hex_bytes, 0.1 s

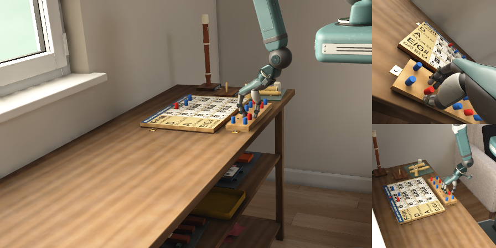R 195 496 1591, 0 100 0, -80 0 61, 24, tips 15 27 124, 24 66 125, 6 66 125. Base. Camera 1318, -2 31 95, 100 7 0

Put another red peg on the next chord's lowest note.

800800800800800800C7D7FF8278008007DA8008007F2800800800800
